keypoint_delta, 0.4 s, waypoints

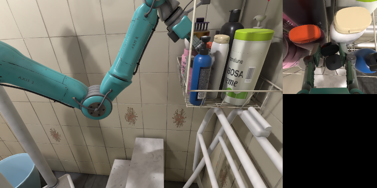R 200 132 506, 68 73 -4, -6 0 -100, 38. Camera 1259, -3 49 87, 100 6 0

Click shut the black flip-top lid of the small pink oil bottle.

R485514497522474496524478513
